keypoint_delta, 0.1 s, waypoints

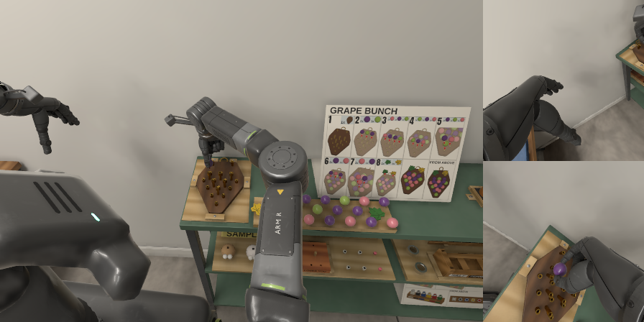R -126 629 654, -2 95 -31, 6 31 95, 14, tips 15 27 124, 16 68 125, 6 44 67, -10 41 59, -21 40 54. L -479 424 549, 0 100 0, -11 0 -99, 96, tips 15 12 123, 21 -106 124, 4 -106 125, -13 -107 122, -28 -104 102. Base. Camera 714, -2 70 72, 100 2 0

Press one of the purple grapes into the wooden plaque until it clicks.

R501516500501505514499497487t500505499i500496499m500500500r501500500l501500500 L501500500499500500499500500 B500500500
